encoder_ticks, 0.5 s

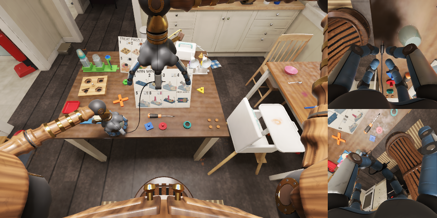R joints 27 109 -86 120 108 -84 -87, 500 22 521, 0 0 -100, -100 -1 0, 6, tips 0 -13 163, 116 0 177, 0 12 163, -115 0 177. L joints 78 60 -119 113 -122 72 90, 497 286 62, 0 -18 -98, 70 70 -13, 32, tips 0 26 179, 25 0 179, 0 -26 179, -26 0 179. Torso joints 587. Base. Head 0 57. Camera 107 3 938, 54 0 -84, 0 -100 0
2353,3290,1074,3414,3281,1091,1054,6,0,-13,163,116,0,177,0,12,163,-115,0,177,2937,2732,699,3333,662,2864,3069,32,0,26,179,25,0,179,0,-26,179,-26,0,179,587,0,0,2048,2048,2699

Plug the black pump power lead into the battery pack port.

2355,3289,1075,3417,3280,1092,1055,0,0,-9,160,117,0,177,0,7,159,-116,0,176,2937,2732,699,3333,662,2864,3069,32,0,26,179,26,0,179,0,-26,179,-26,0,179,587,0,0,2048,2047,2700
